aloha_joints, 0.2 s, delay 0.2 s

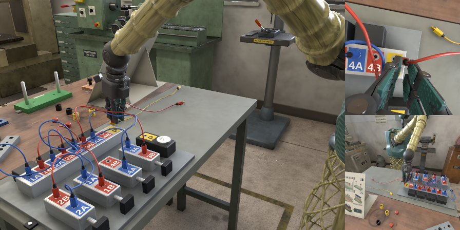R joints 126 1 -55 104 52 -41 1, 594 -696 110, -1 -22 -98, -98 -17 5, 14. Torso joints 635. Camera 1036 171 548, -57 -71 -42, -77 63 -1
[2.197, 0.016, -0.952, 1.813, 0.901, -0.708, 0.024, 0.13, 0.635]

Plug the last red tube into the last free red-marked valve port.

[2.184, -0.020, -0.900, 1.773, 0.906, -0.649, -0.030, 0.00, 0.635]
